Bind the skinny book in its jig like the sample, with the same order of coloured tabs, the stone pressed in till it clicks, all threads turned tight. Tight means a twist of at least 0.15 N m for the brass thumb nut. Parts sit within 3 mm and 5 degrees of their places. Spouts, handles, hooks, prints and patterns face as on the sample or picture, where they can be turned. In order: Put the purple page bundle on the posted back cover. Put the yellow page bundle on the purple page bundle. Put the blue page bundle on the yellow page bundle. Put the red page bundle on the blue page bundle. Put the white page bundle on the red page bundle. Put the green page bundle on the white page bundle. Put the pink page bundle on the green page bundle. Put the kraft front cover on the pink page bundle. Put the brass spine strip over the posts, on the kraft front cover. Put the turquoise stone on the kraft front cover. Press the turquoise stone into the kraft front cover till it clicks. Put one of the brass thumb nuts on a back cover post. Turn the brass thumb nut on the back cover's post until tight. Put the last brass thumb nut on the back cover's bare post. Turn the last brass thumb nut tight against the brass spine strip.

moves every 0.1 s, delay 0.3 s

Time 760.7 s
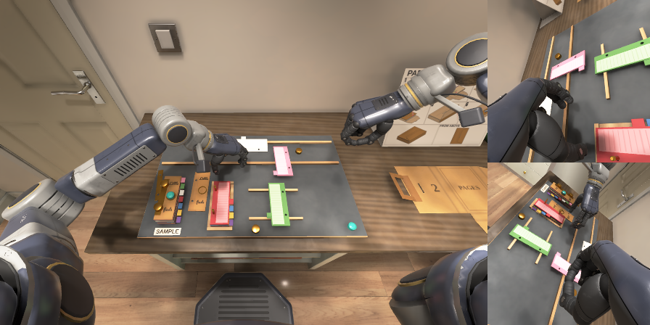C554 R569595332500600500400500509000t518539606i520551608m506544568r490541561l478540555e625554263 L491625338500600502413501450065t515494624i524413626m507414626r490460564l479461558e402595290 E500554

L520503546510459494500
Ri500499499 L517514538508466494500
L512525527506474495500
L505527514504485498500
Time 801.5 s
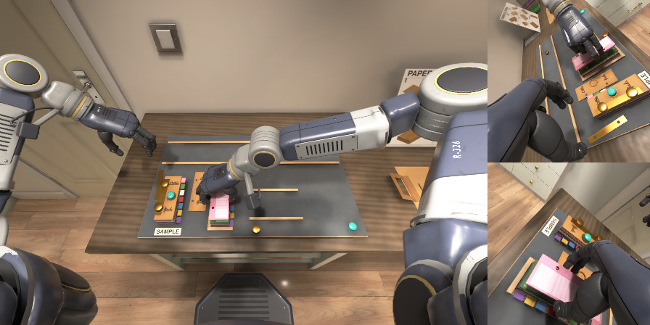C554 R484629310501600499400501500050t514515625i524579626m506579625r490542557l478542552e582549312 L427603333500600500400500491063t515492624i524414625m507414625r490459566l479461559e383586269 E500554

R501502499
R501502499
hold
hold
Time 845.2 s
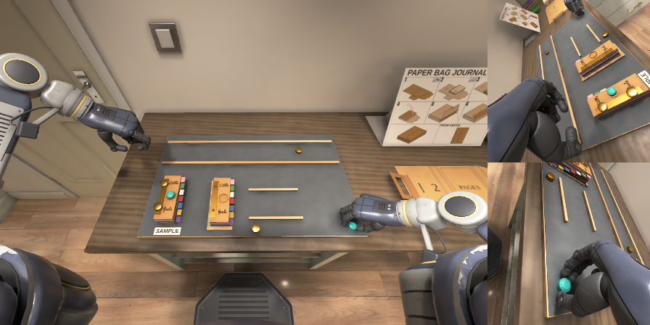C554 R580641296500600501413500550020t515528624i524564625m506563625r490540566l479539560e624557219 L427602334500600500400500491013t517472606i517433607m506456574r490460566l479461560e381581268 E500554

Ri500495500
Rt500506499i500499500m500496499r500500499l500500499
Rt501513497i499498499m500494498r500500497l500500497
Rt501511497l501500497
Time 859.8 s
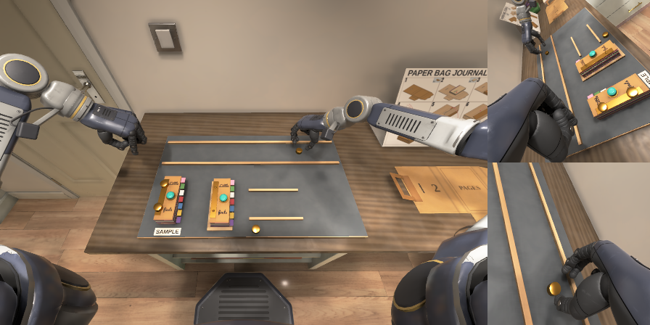C554 R553634367499600500429499570034t516522625i523571625m507572626r490540566l479539559e612554288 L427603333500600500400500491000t521456580i517453624m506456574r490460566l478461559e380581267 E500554

R500499499
R500501499
R500506499501500499500
R500512499
R500513499
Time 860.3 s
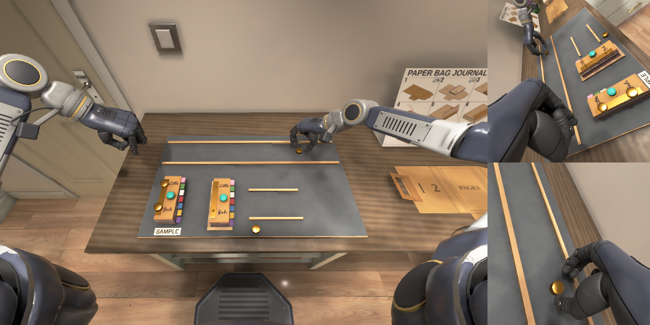C554 R553635367499600500429500571034t516522625i523571625m507572626r490540566l479539559e612556289 L427603333500600500400500491000t521456580i517453624m506456574r490460566l478461559e380581267 E500554

R501511499
R500507499
hold
hold
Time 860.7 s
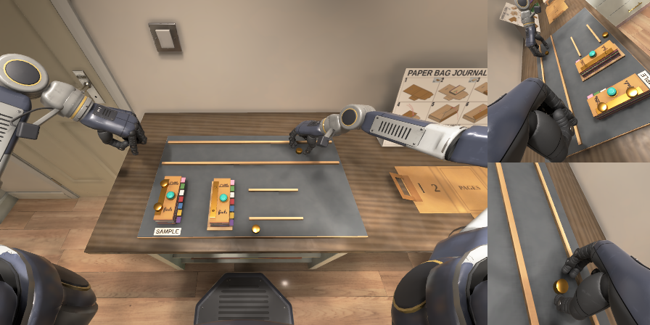C554 R553640367500600501429500571034t516522625i523571625m507572626r490540566l479539559e612558290 L427603333500600500400500491000t521456580i517453624m506456574r490460566l478461559e380581267 E500554

Rt499500500
Rt500505500i500496500m500495500
Ri500495500m500494500
Rt500506500i500495500m500494500
Rt500505500i500495500m500494500
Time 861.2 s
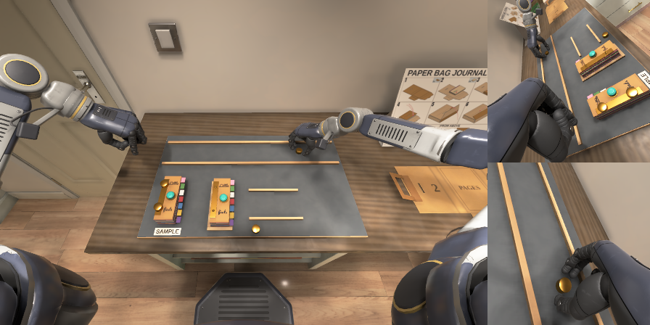C554 R553642367500600501429500571034t515522625i523571625m507572626r490540566l479539559e612560290 L427603333500600500400500491000t521456580i517453624m506456574r490460566l478461559e380581267 E500554

Rt500506500i500495500m500494500
Rt500506500i500495500m500494500
Rt500506500i500495500m500494500
R500500499t500502499i500497500m500499499
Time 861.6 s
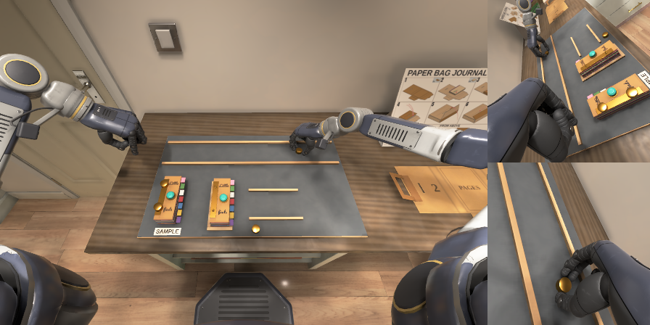C554 R553642367500600501429500571023t515527625i523565625m507565626r490540566l479539559e612559290 L427603333500600500400500491000t521456580i517453624m506456574r490460566l478461559e380581267 E500554

Rt500509497i500498499m499496498
Rt501515496i499496498m499494497r500500497l500501498
R500499499t501519495i499494498m499492497l501500497
R500494499t501517495r500500497l501501497
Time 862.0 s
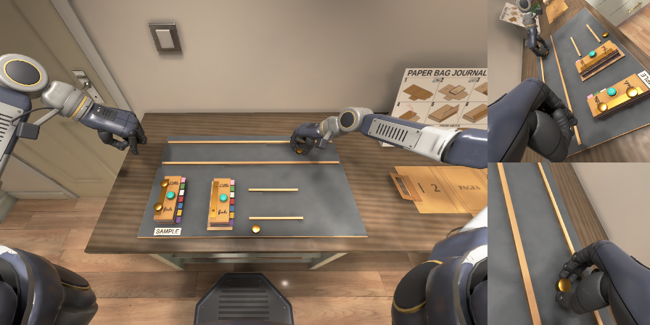C554 R553641367500600501429500571018t515528626i524561626m507561626r490540566l479539559e612559290 L427603333500600500400500491000t521456580i517453624m506456574r490460566l478461559e380581267 E500554

R500488499i499493498m500491496r500500497l501501497e500492501
R501480499t500513496i499494498m500492496r500500497e500486499 Le500498501
R500473498500499500500t500511497i499495498m500493497r500500497l500500498e501485498
R495467496500496500500r500500497l500500498e501484497
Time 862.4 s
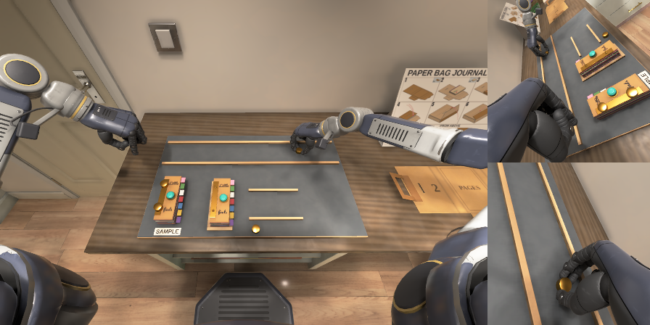C554 R553640367500600501429500571016t516531625i524561626m506561626r490540563l479540556e612558289 L427603333500600500400500491000t521456580i517453624m506456574r490460566l478461559e380580267 E500554

R488465492500491500500l500500498e499487500
R474476484500480500500r500501497l500501498e497501504
R461490476500469500500e493513510
R454498472499465500500e488519516
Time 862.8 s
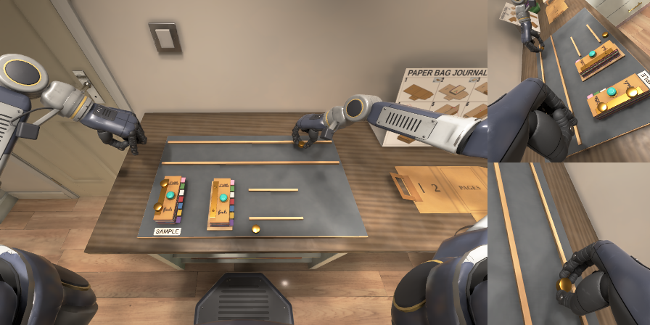C554 R551628366500600501426500568016t515530625i524560625m506561626r490540559l479540553e612550288 L427602333500600500400500491000t521456580i517453624m506456574r490460566l478461559e380580267 E500554

R454499472499464500500t500513496m500493497r500501499l500501499e483519521
R454500472500464500500t500512497e477513525
R454500471500464500500r500501499e472510526
R454500471500464500500r499501499e466511528
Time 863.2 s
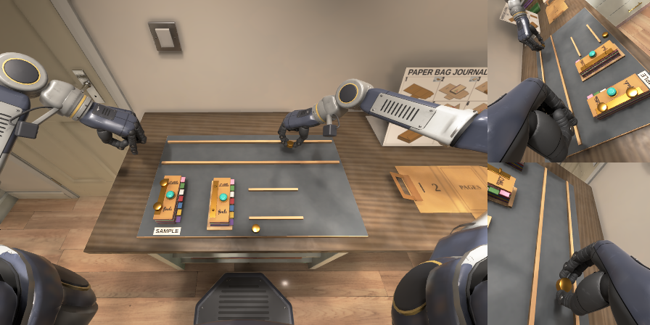C554 R537623357500600501406500535016t515530625i524560625m506561626r490541557l478541552e610554292 L427602333500600500400500491000t521456580i517453624m506456574r490460566l478461559e380580267 E500554

R454499472500464501500e460509529
R454500472499464500500e456506527
R455499472500464500500t501514496r500501500e450506526
R455499471500464500500t501512497e447504522
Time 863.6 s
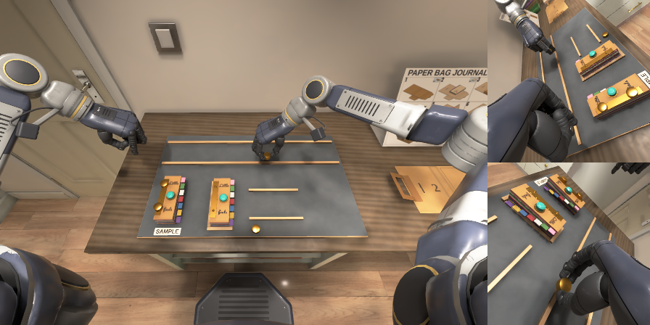C554 R517624346501600501402501481016t515530625i524560625m506561626r490542556l478542551e598560303 L427602333500600500400500491000t521456580i517453624m506456574r490460566l478461559e380580267 E500554

R455500471500465500500t501514496e441505519
R456501472500466500500t501512497e439503514
R461502475500469500500t501513496e442502508
R474506483500479500500t501515496i499494499m499492497
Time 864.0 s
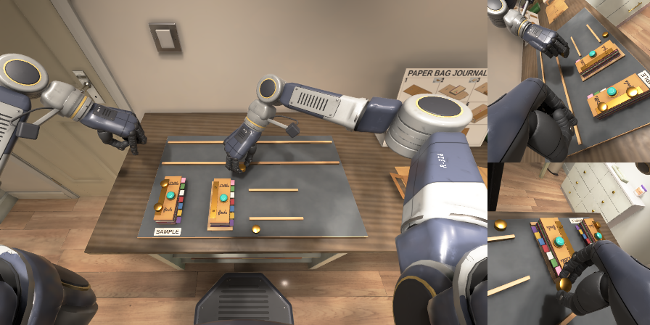C554 R497624334500600500426500433016t515530625i524560625m506561626r490543556l478542551e578562314 L427603333500600500400500491000t521456580i517453624m506456574r490460566l478461559e380580267 E500554

R486510490500489501500t501516495i499493498m499491496
R496507496500495501500
Rt501511497i499495498m500493497
R502500499
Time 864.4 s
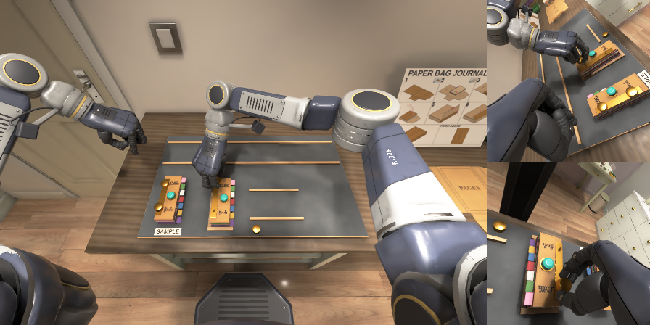C554 R480626324500600500464500407016t515530625i524560625m506561626r490543556l478542551e554564318 L428603333500600500400500491000t521456580i517453624m506456574r490460566l478461559e381580267 E500554

hold
Ri499496499
R501501499
R501502499
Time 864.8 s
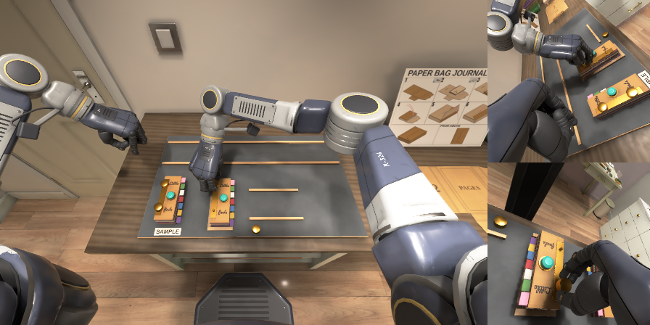C554 R479627323500600500466500406016t515530625i524560625m506561626r490543556l478542551e552565318 L427603333500600500400500491000t521456580i517453624m506456574r490460566l478461559e380580267 E500554

R501502499
R501502499
R501502499
R501502499
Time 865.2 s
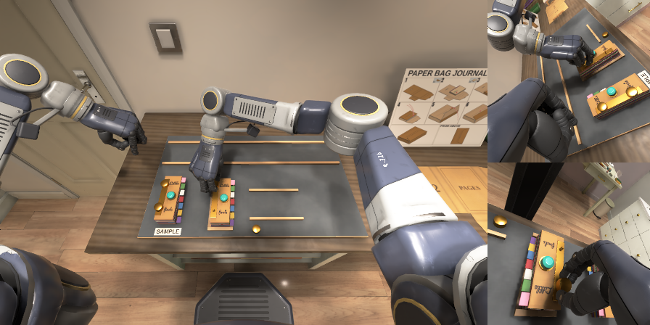C554 R479628323500600500466500406016t516530625i524561625m506561626r490543556l478542551e553565318 L427603333500600500400500491000t521456580i517453624m506456574r490460566l478461559e381580267 E500554

hold
hold
hold
hold
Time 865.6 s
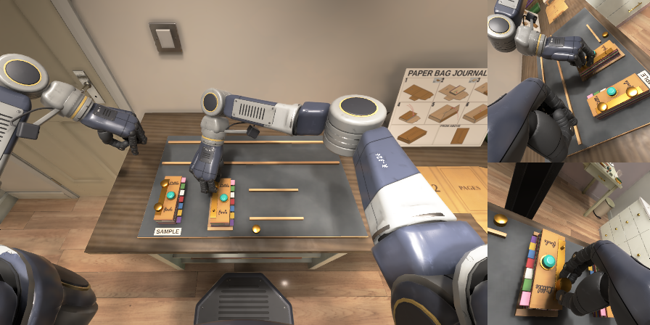C554 R479629323500600500466500406016t516530625i524561625m506561626r490543556l478542551e552566318 L427603333500600500400500491000t521456580i517453624m506456574r490460566l478461559e381580267 E500554

hold
R502499498
hold
R502499499
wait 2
R501499499
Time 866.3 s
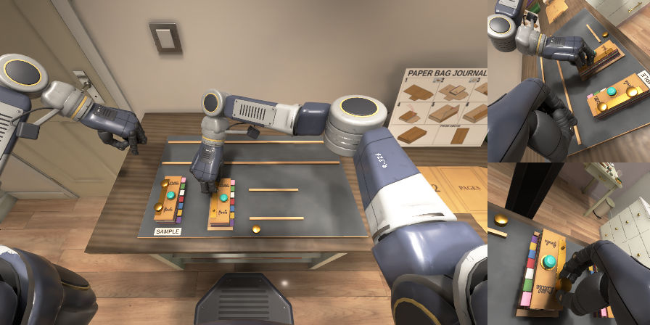C554 R479629323500600500466500406016t516530625i524561625m506561626r490543556l478542551e553566318 L427603333500600500400500491000t521456580i517453624m506456574r490460566l478461559e381580267 E500554

Rt499512497i499495498 Le506511505
Le511521509
Le513523510
Le514521511
R501500499 L505500496501500499500e515522507
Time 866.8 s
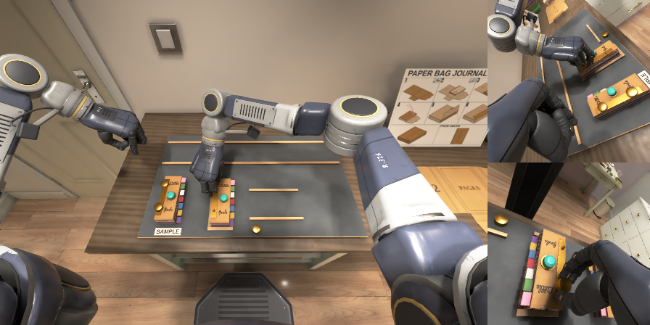C554 R479629323500600500466500406016t515530625i524560625m506561626r490543556l478542551e553566318 L427603333500600500400500491000t521456580i517453624m506456574r490460566l478461559e381582268 E500554

R501502499 L512503491503498498500e513524498
R501503498500512500500 L522507484506496495500e511528485
R501502499501533500500e532501499 L534510476510494492500
R502500499501548500500t502513497e547497496 L543513471512492490500
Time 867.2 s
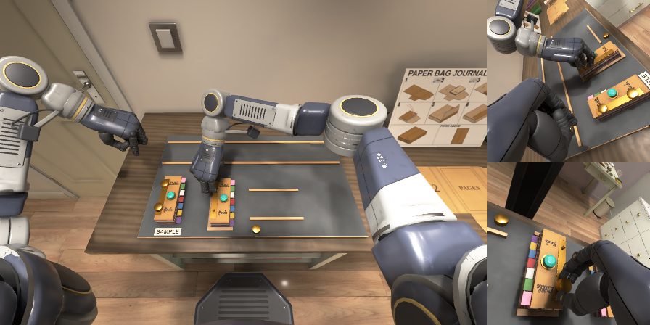C554 R479630323500600500466500406016t514529625i524560625m506561626r490543556l478542551e553566317 L429603332501600501400501490000t521456580i517453624m506456574r490460566l478461559e387592271 E500554

R502500500500553500500t502514496i499495498m500492497e548491493 L548515467513492488500
R502500500500548501500t502515496i499494499 L545513470512493488500
R501500499500539501500t502516495i499493498m500491496 L537510475510494490500
R501500499500533500500t502515496e512470497 L531509479508495491500
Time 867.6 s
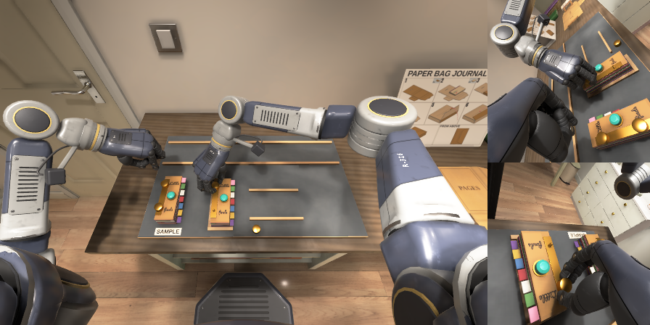C554 R479631323501600501418501443016t515530625i524560625m506561626r490543556l478542551e570564316 L447609321515597520404519481000t521456580i517453624m506456574r490460566l478461559e400614254 E500554

R501500499500530500500e502457498 L528509481506496492500
R502500499500524500500 L522507485505497494500
R502500499500517500500 L517504489504498495500e572511494
R501501499500514500500 L515503491503498496500e576503503
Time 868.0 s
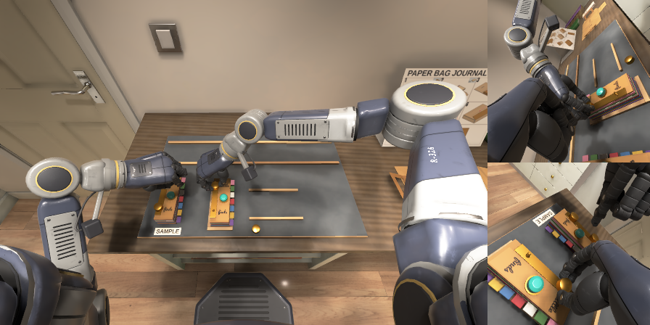C554 R479630323500600500400500493016t515530625i524560625m507561626r490543556l478542551e576552314 L461613312526591534409534476000t521456580i517453624m506456574r490460566l478461559e426630240 E500554

R501501499500514500500 L514504491503498496500e575496506
R502500499500514500500 L514504490503498496500e567491505
R502500499500514499500 L515504489503499496500e556486499
R501500499500514499500e474471493 L514504490503498496500e546483494
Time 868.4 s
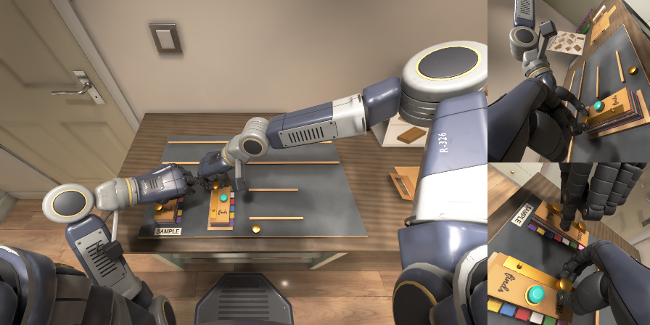C554 R479631323500600500401500517015t515530625i524560625m507561626r490543556l478542551e571539314 L467615309530586540413542475000t521456580i517453624m506456574r490460566l478461559e460632240 E500554

R501501498500515499500e489491498 L514505489503498496500e541481487
R502502498500519500500e509517506 L516508488503498496500e541476483
R502501499500523500500e518534510 L519509488504498495500e542471482
R502500499500524500500 L520510487504497494500
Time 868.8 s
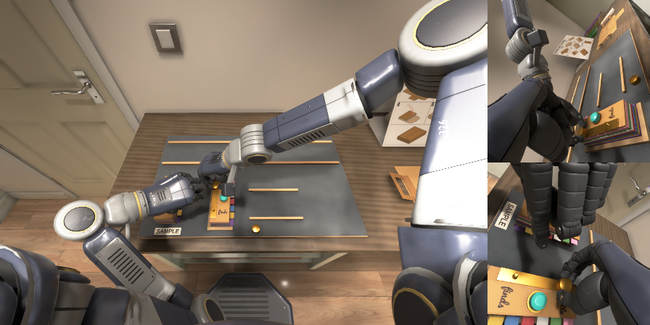C554 R479630323500600500406500534015t515531625i524560625m507562626r490543556l478542551e563528311 L473617306534583545416548475000t521456580i517453624m506456574r490460566l478461559e478627239 E500554

R502500499500525500500t503514496m499489496 L518510487504497495500
R501501499500534499500e487522508 L513517490502499497500e516479480
R500501499500546499500e470521509 L506526494501499498500e502492481
R500501499500552499500e458519507 L501525497e498498489
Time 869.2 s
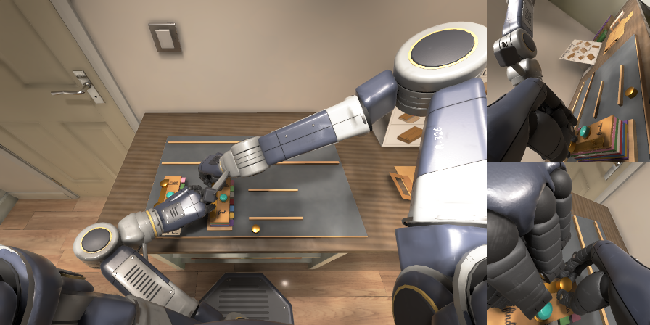C554 R479630323500600500425500566016t515531625i524560625m507562626r490543556l478542551e566540315 L481621300539576552422557475000t521456580i517453624m506456574r490460566l478461559e500610229 E500554

R501501499501552499500 L500517499e499500497
R502500499501536499500 L500511500e499501500
R502500499500515500500 L501509499e499500501
L501505499
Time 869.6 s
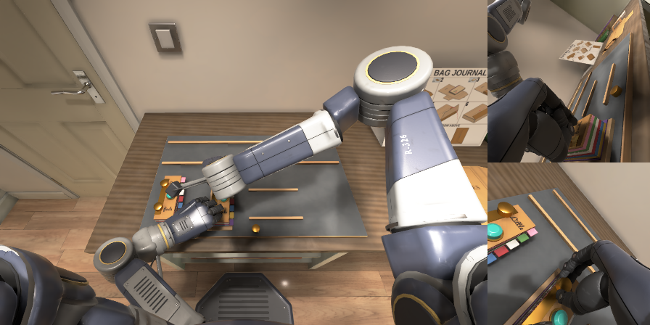C554 R479630324500600500477500597015t516530625i524561625m507561626r490543556l478542551e556546317 L483630299540575553423559475000t521456580i517453624m506456574r490460566l478461559e501608224 E500554

hold
hold
Rt500513496i498493498m499493497
Rt500505499i499497499m500497499
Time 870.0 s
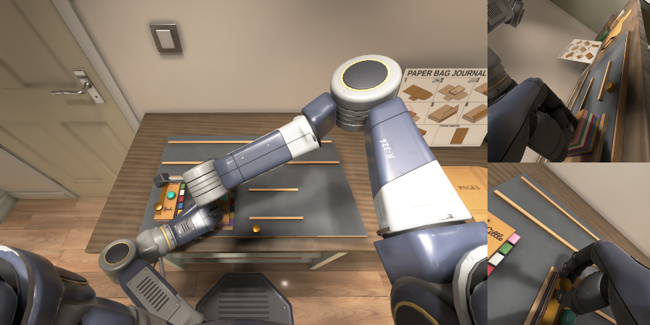C554 R479630324500600500500500600016t517530625i524561625m507560626r490543556l478542551e548549318 L483633299540575553423559475000t521456580i517452624m506456574r490460566l478461559e501608224 E500554

Rt500499500i500501500m500501500
Rt500498500i500502500m500502500
Rt500497500i500503500m500503500
Rt500497500i500504500m500504500
Rt499497500i500504500m500505500r500498503l501498502
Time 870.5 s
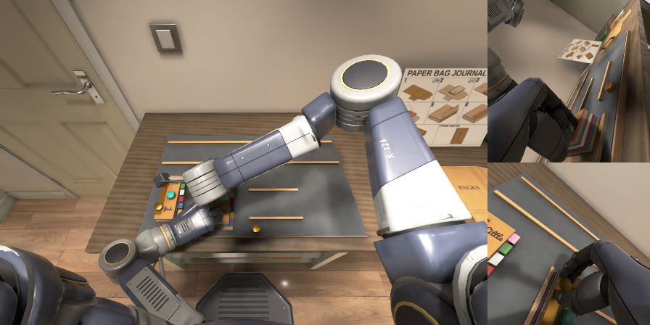C554 R479630324500600500500500600017t517529625i524561625m507561626r490543556l478542551e548549318 L483633299540575553423559475000t521456580i517452625m506456574r490460566l478461559e501608224 E500554

Rt498499500r500497504l500499503
Rr500498506l501498506
Rl500500504
R500499499500499500500l500500502
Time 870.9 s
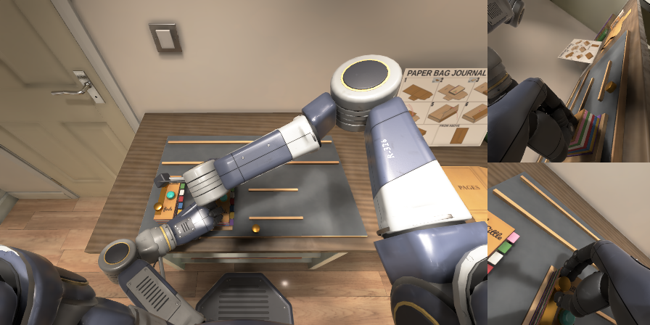C554 R479631324500600500500500600025t517526625i524566625m507566626r490543557l478541551e548549318 L483633299540575553423559475000t521456580i517452624m506456574r490460566l478461559e501608224 E500554

R500497499500482500500r500500502l500500502
R500494499500461500500r500500502e534485497
R501493499500450500500r500500502e544479494
R502494498500448500500r500500502l501500501e542479491
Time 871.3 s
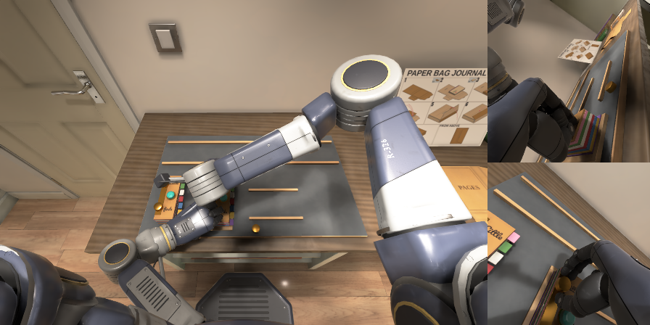C554 R479631324500600500499500600027t515525625i524567625m507568626r490540563l478540557e548549318 L483633299540575553423559475000t521456580i517452624m506456574r490460566l478461559e501608224 E500554

R501496498500456501500e531483491
R500498499500467501500t500501500e517485493
R500499500500474500500l500499501 Li500499500
R500500499500475500500e493472492
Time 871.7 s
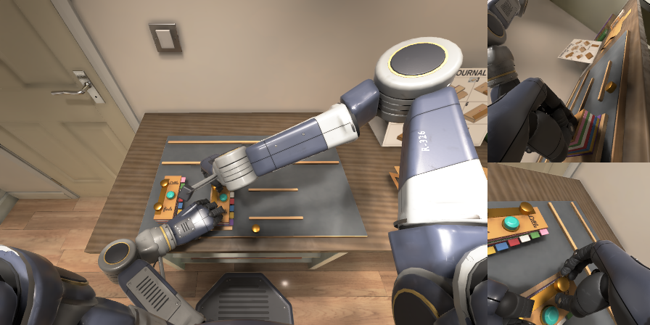C554 R479628323501600500438501578027t515525625i524567625m507568626r490540565l478540558e564541316 L483633299540575553423559475000t521456580i517453624m506456574r490460566l478461559e500608224 E500554

R500500500500477500500e492479494
R499498501501480501500e507504500 Li500497501
R500499500500481501500 Li500498500
R501500499500482500500 Li500497501
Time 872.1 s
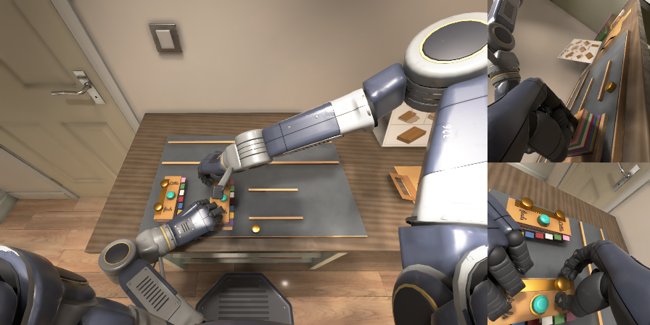C554 R479628323501600500410501544027t516526625i524567625m507568626r490540566l479539560e567532312 L483633299540575553423559475000t521456580i517453624m506456574r490460566l478461559e500608224 E500554

R501500499500481500500 Li499498500
R500500498500481500500
R500500498500475500500e506539503
R500499499500466500500 Li499497501
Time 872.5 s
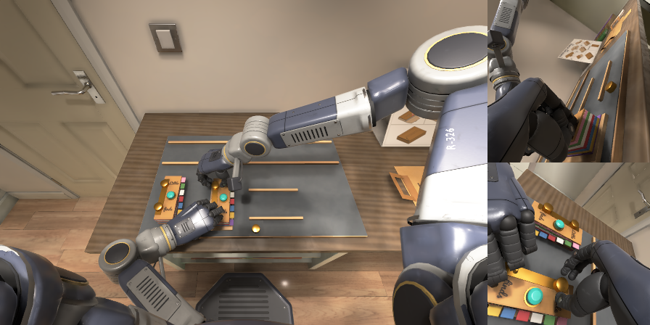C554 R479628324500600500401500514026t516526625i524567625m507568626r490540566l479539560e575544314 L483633299540575553423559475000t521456580i517452624m506456574r490460566l478461559e500608224 E500554

R500500500500459500500e486537505 Li499496501
R499500499501453500500 Li499497500
R499499499501448500500e459516508 Li500498500
R500500499500447500500 Li500497500
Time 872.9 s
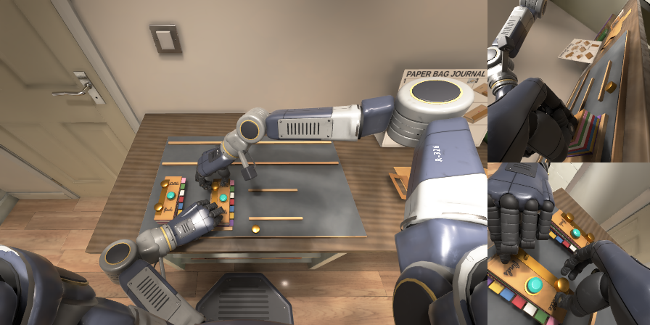C554 R479629324500600500404500472026t516526625i524567625m507568626r490540566l479539560e574561315 L483634299540575553423559475000t521456580i517452625m506456574r490460566l478461559e500609224 E500554

R500501499500447499500e444501504
R500502499501446499500 Li499496501
R500503499501446499500e442495495
R501505499501447499500 Li499496501
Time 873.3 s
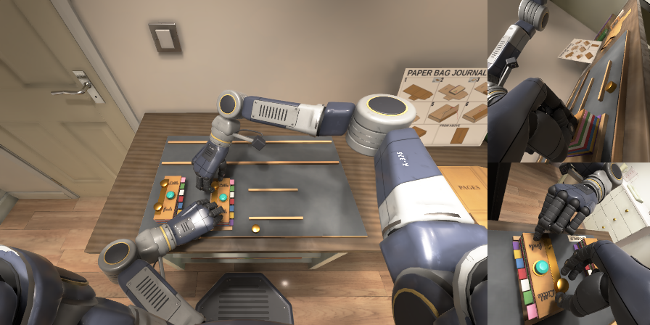C554 R479628324499600500442500419026t516526625i524567625m507568626r490540566l479539560e561566318 L483633299540575553423559475000t521456580i517452624m506456574r490460566l478461559e501608224 E500554

R501503500501452499500e454494490 Li499496501
R501502500501471499500 Li499496501
R501500500501490499500 Li499496501
R502500501501498500500 Li499496501
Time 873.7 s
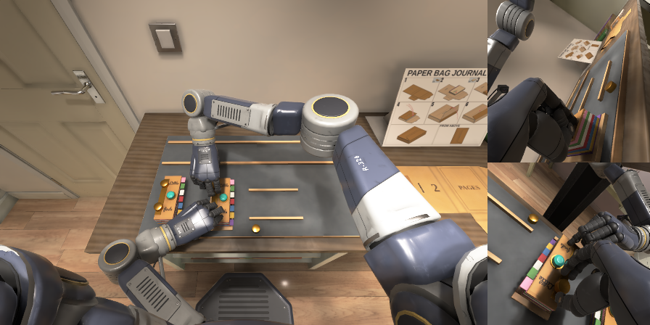C554 R479629323499600500517500402026t516526625i524567625m507568626r490540566l479539560e537565316 L483633299540575553423559475000t521456580i517451625m506456574r490460566l478461559e501608224 E500554

hold
hold
hold
hold
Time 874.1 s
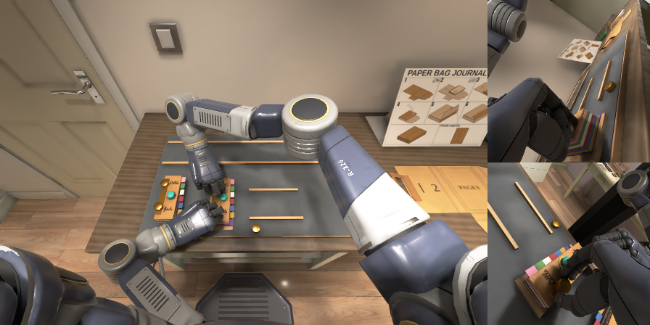C554 R479630324500600500542500409026t516526625i524567625m507568626r490540566l479539560e530563315 L483633299540575553423559475000t521456581i517451625m506456574r490460566l478461559e501608224 E500554

hold
R500500499
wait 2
Rt499503500i500499500m500498500
Rt499506500i500495500m500494500
hold
Rt500503499i500499500m499499499
Rt501507497i499499499m499499498r500500499l500500499
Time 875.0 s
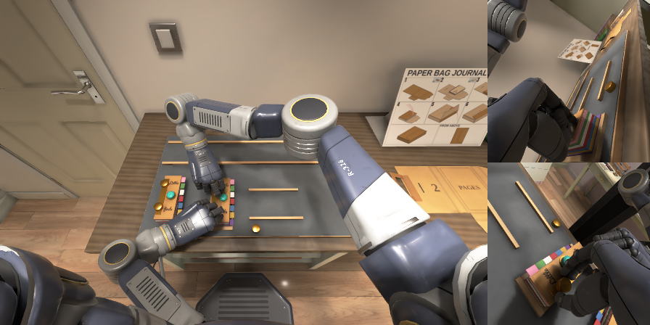C554 R479630324500600500542500409024t515528625i524567625m507567626r490540566l479539560e530563315 L483633299540575553423559475000t521456581i517450625m506456574r490460566l478461559e501608224 E500554

Rt501511497i499498499m499496498r500500497l501500497
Rt501512497i499497499
R501499498500514500500t501510497r500500497l501501497
R501500499500535500500t501511497i500497499r500500497l501501497e529504507
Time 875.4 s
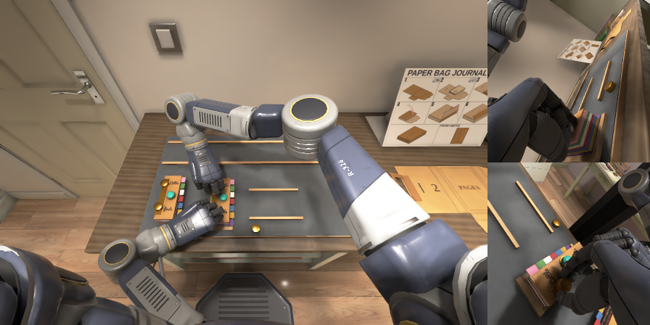C554 R479630324500600500542500409018t515531624i523563625m506564625r490540565l478539559e530563315 L483633299540575553423559475000t521456581i517450625m506456574r490460566l478461559e501608224 E500554

R501500499500549500500
R501500499500553500500r500500497l500500498e554505507
R501499499500554501500t501510497l500500498
R501499499500554501500r500501497l500500498e560503499
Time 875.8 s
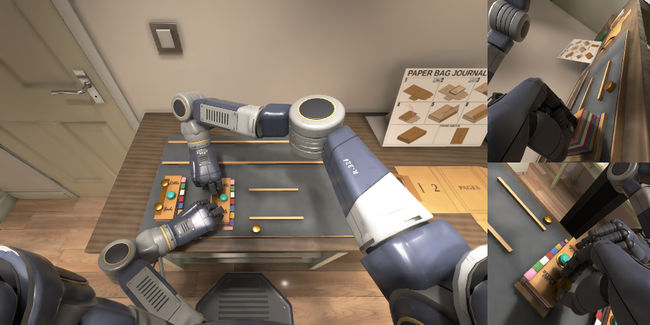C554 R479630324500600500520500402016t515532624i523563625m506563625r490540562l479540556e536565316 L483633299540575553423559475000t521456581i517450625m506456574r490460566l478461559e501608224 E500554

R501499499500554501500e557497495
R500499499500553501500i499496499m500496498r500501498l500501499 Li500497500
R500499499500550501500e538481493
R500499499500544501500
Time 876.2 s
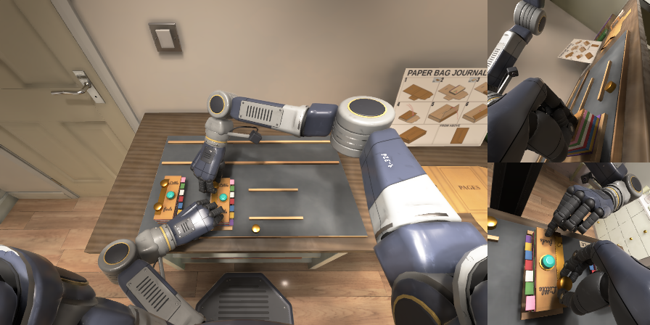C554 R479630324501600501444501417016t515532624i524563625m506563625r490540559l479540553e559566318 L483633299540575553423559475000t521456581i517450625m506456574r490460566l478461559e501608224 E500554

R500499499500540500500t500506498i499497499m501497499r500501499l500501499e510457496
R499499499500531500500t500505499 Li499496501
R499499499500521500500t500506498r499501499
R499499500500516501500t500505499m500497499r499501499e487469498
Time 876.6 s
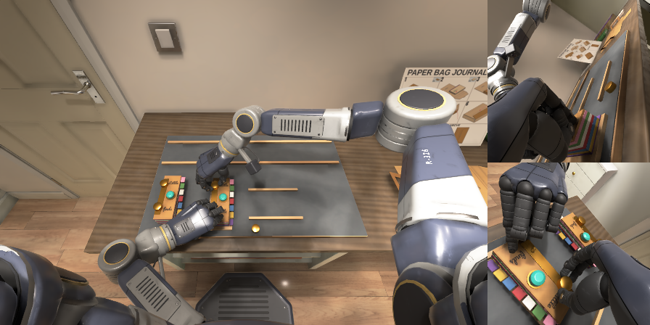C554 R479630324500600500403500476016t515533624i524563625m506563625r490541557l478541552e575558315 L483633299540575553423559475000t521456581i517451625m506456574r490460566l478461559e500608224 E500554

R500500500500515500500
R500500500501515500500i499498500r500501500
R500499500501515500500t501507498i499497499e475467494
R500499499500515500500
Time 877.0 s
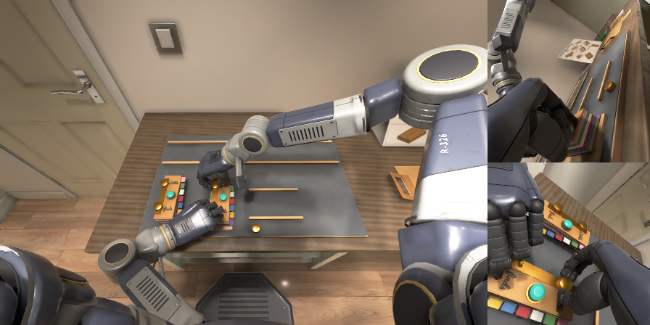C554 R479630324500600500401500512017t515532624i524563625m507563625r490542556l478542551e573542314 L483633299540575553423559475000t521456581i517450625m506456574r490460566l478461559e501608224 E500554

R500500498499518500500e498502501
R500500498499522500500t501506499e517529508 Li500498500
R500499500500525500500
R500499500500525500500t502507498i500496499m500496498
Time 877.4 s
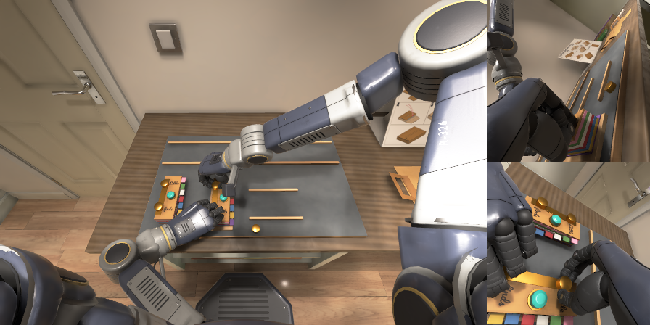C554 R479631324501600501407501536017t514532624i523564625m506563625r490543556l478542551e563530312 L483633299540575553423559475000t521456581i517449625m506456574r490460566l478461559e501608225 E500554

R500500499501530500500t502508497
R499500499501541500500t501506498m499497499e478521508
R499499499500550500500e464518508 Li499496501
R499499500500553500500t502508498e453517505
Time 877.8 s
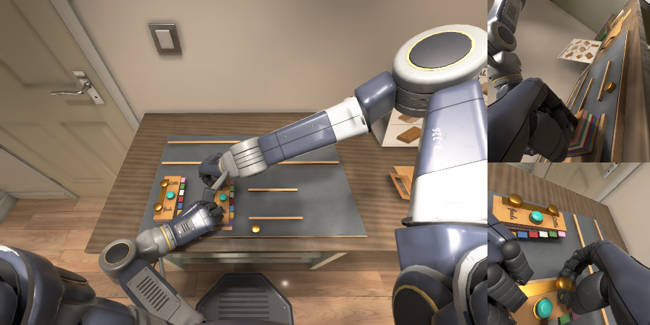C554 R479631323501600500423501563017t515532624i523564625m507563625r490543556l478542551e566539315 L483633299540575553423559475000t521456581i517451625m506456574r490460566l478461559e500608224 E500554

R500500500501543500500t502510498i499495499m500497499
R500499499501523500500i499496499 Li499497500
Rt502511497i499496499
Rm500497499
